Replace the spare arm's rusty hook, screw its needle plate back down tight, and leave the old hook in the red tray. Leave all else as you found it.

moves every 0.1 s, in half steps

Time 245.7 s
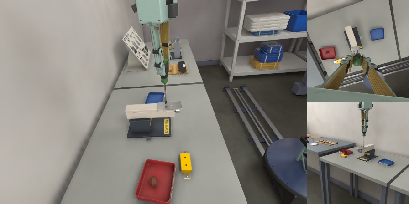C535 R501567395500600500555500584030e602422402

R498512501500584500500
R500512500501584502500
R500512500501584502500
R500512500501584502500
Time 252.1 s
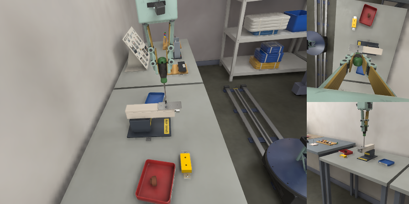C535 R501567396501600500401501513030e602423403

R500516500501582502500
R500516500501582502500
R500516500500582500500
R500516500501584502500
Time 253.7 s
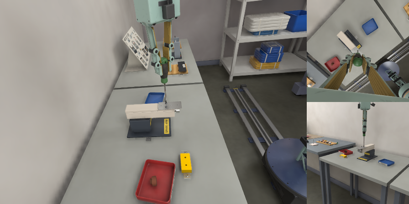C535 R501567395501600500584499554030e602423403

R502516499501584502500
R500514500501582502500
R498514501500582500500
R500514500500584500500
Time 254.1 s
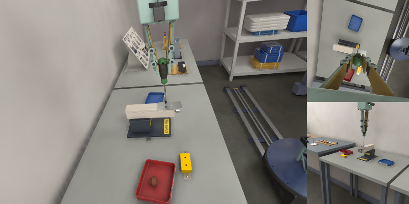C535 R501567395501600500600499496030e602423403

R500514500501584502500
R500514500501584502500
R497514499500584500500
R498514501500586500500
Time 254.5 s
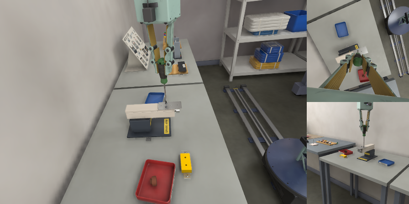C535 R501567395500600500580500440030e602423402

R500514500501586502500
R500514500501586502500
R500514500501576502500
R498514501500546500500
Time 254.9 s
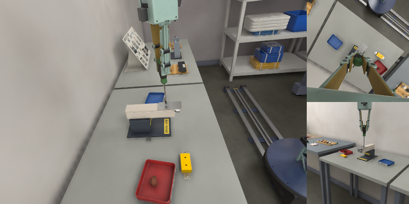C535 R501567395501600500534500406030e602423402

hold
hold
R500504500500504500500
R500496500501502502500
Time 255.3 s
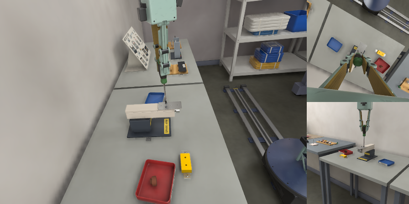C535 R501567395501600500529500404030e602423402

R500494500
hold
hold
R500494500500504500500
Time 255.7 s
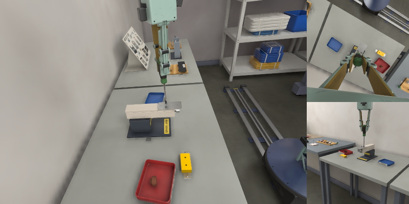C535 R501567395501600500529500404030e602423402

R500494500501506502500
hold
hold
hold
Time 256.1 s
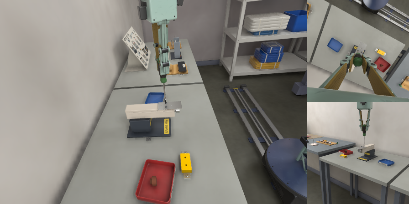C535 R501567395499600501526501404030e602422402

hold
R500500500499498498500
R501498502499500498500
R503496501
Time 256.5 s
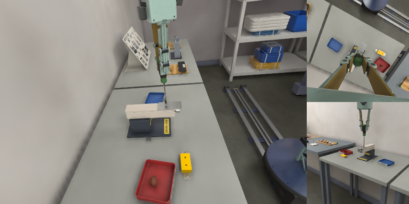C535 R501567395501600500527500404030e602422402

R503494501498504501500
hold
hold
hold
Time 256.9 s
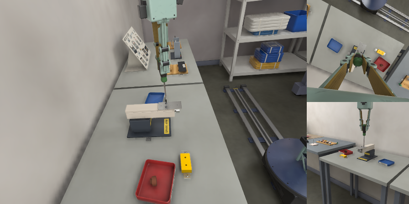C535 R501566395500600500525499403030e603422403

hold
R500494500500480500500
R502490499500458500500
R501490497500440500500
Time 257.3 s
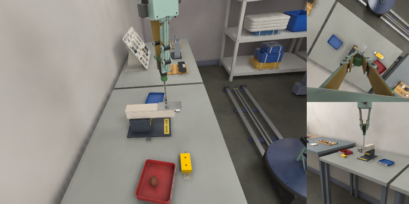C535 R501565395500600500545500411030e603421403

R501496496500426500500
R501500496500420500500
R501500496500420500500
R501498496500420500500
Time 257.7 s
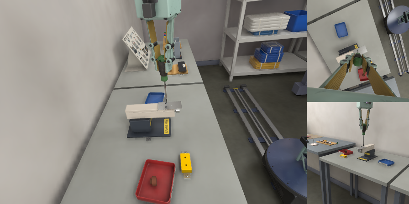C535 R501564394500600500587500451030e603421402

R499500496500420500500
R499500496500420500500
R501500496500420500500
R501498496500420500500
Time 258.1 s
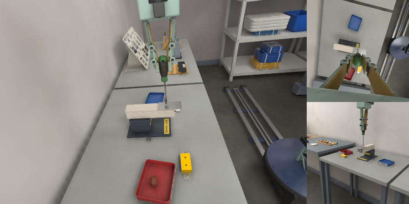C535 R501564393500600500600500509030e603421402

R501498496498420501500
R499500496497418499500
R499500498499418498500
R499500496500420500500
